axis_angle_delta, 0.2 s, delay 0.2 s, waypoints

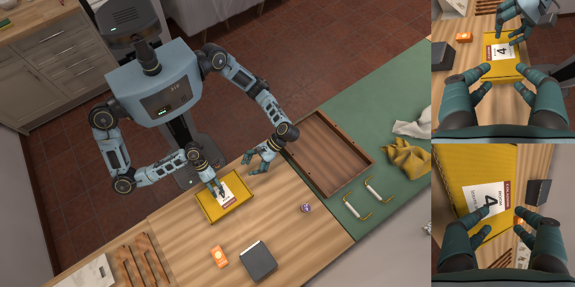R 451 -23 138, 66 1 -75, 75 -1 66, 40, tips 18 -30 132, 19 26 131, -19 27 131, -19 -30 132. L 464 147 201, 0 -76 -64, -99 7 -8, 40, tips 18 28 132, 19 -28 131, -19 -28 131, -19 28 131. Base. Camera 671 -71 1104, -39 16 -91, 54 84 -8

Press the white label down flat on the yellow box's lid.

right position: 2.2 -5.5 2.8; rotation: -0.56 -0.77 0.31 1.3; gripper: 4.0; thumb: 0.0 0.1 0.0; index: 0.0 0.1 0.0; middle: 0.0 0.1 0.0; ring: 0.0 0.1 0.0
left position: 0.0 0.0 0.0; rotation: -0.65 -0.74 -0.16 0.3; gripper: 4.0; index: 0.0 0.0 0.0; middle: 0.0 0.0 0.0; ring: 0.0 0.0 0.0
base: 0.1 0.0 0.0
